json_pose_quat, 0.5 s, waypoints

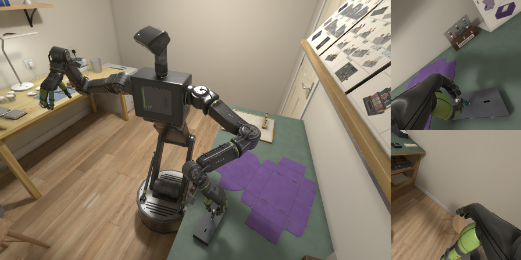R 256 -440 342, 0 0 -100, 100 0 0, 96, tips 15 -12 123, 21 106 124, 4 106 125, -13 107 122, -28 104 102. L 454 395 96, 1 1 -100, 4 -100 -1, 18, tips 15 -30 124, 24 -63 125, 6 -64 125, -10 -40 66, -21 -39 60. Base. Camera 904 384 835, -78 -16 -60, -25 97 6
{"right": {"position": [0.256, -0.440, 0.342], "rotation": [0.001, -0.707, -0.707, 0.000], "gripper": 0.096, "thumb": [0.015, -0.012, 0.123], "index": [0.021, 0.106, 0.124], "middle": [0.004, 0.106, 0.125], "ring": [-0.013, 0.107, 0.122], "little": [-0.028, 0.104, 0.102]}, "left": {"position": [0.454, 0.395, 0.096], "rotation": [0.003, -1.000, -0.022, -0.005], "gripper": 0.018, "thumb": [0.015, -0.030, 0.124], "index": [0.024, -0.063, 0.125], "middle": [0.006, -0.064, 0.125], "ring": [-0.010, -0.040, 0.066], "little": [-0.021, -0.039, 0.060]}, "base": [0.000, 0.000, 0.000]}

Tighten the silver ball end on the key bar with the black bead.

{"right": {"position": [0.257, -0.441, 0.342]}, "left": {"position": [0.455, 0.395, 0.095], "rotation": [0.003, -1.000, -0.021, -0.004], "gripper": 0.000, "thumb": [0.016, -0.048, 0.120], "index": [0.023, -0.053, 0.123], "middle": [0.006, -0.055, 0.122], "ring": [-0.010, -0.040, 0.063], "little": [-0.021, -0.039, 0.058]}}
